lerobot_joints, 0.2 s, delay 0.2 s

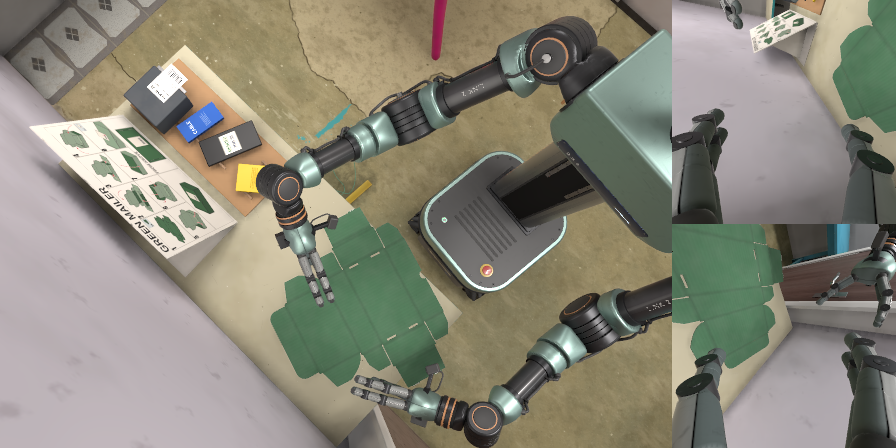R joints 38 19 72 67 -94 -67, 639 -208 1116, 23 75 -62, 18 59 79, 126, tips 0 -75 146, 12 74 147, -12 74 147. L joints 29 -3 78 58 -64 -60, 691 29 1126, 53 -79 -30, -17 24 -95, 126, tips 0 74 146, 12 -73 146, -12 -72 147. Torso joints 850. Base. Camera 636 -155 2337, -8 -10 -99, -78 63 0
{"right_j1.pos": 37.6, "right_j2.pos": 19.1, "right_j3.pos": 72.3, "right_j4.pos": 66.9, "right_j5.pos": -94.4, "right_j6.pos": -67.4, "right_grip.pos": 100, "right_thumb_x.pos": 0.0, "right_thumb_y.pos": -74.9, "right_thumb_z.pos": 145.6, "right_index_x.pos": 11.5, "right_index_y.pos": 73.7, "right_index_z.pos": 146.7, "right_middle_x.pos": -11.5, "right_middle_y.pos": 73.7, "right_middle_z.pos": 146.7, "left_j1.pos": 29.2, "left_j2.pos": -3.2, "left_j3.pos": 77.7, "left_j4.pos": 57.7, "left_j5.pos": -64.3, "left_j6.pos": -60.4, "left_grip.pos": 100, "left_thumb_x.pos": 0.0, "left_thumb_y.pos": 74.0, "left_thumb_z.pos": 145.5, "left_index_x.pos": 11.5, "left_index_y.pos": -72.8, "left_index_z.pos": 146.5, "left_middle_x.pos": -11.5, "left_middle_y.pos": -72.4, "left_middle_z.pos": 147.2, "t1.pos": 850.3, "forward.pos": 0.0, "left.pos": 0.0, "turn_left.pos": 0.0}

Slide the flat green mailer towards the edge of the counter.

{"right_j1.pos": 37.6, "right_j2.pos": 19.2, "right_j3.pos": 72.2, "right_j4.pos": 67.0, "right_j5.pos": -94.3, "right_j6.pos": -67.6, "right_grip.pos": 100, "right_thumb_x.pos": 0.0, "right_thumb_y.pos": -74.9, "right_thumb_z.pos": 145.6, "right_index_x.pos": 11.5, "right_index_y.pos": 73.6, "right_index_z.pos": 146.8, "right_middle_x.pos": -11.5, "right_middle_y.pos": 73.6, "right_middle_z.pos": 146.8, "left_j1.pos": 29.3, "left_j2.pos": -3.3, "left_j3.pos": 77.6, "left_j4.pos": 57.6, "left_j5.pos": -64.2, "left_j6.pos": -60.5, "left_grip.pos": 100, "left_thumb_x.pos": 0.0, "left_thumb_y.pos": 74.1, "left_thumb_z.pos": 145.4, "left_index_x.pos": 11.5, "left_index_y.pos": -72.9, "left_index_z.pos": 146.4, "left_middle_x.pos": -11.5, "left_middle_y.pos": -72.8, "left_middle_z.pos": 147.0, "t1.pos": 806.9, "forward.pos": 0.0, "left.pos": 0.0, "turn_left.pos": 0.0}
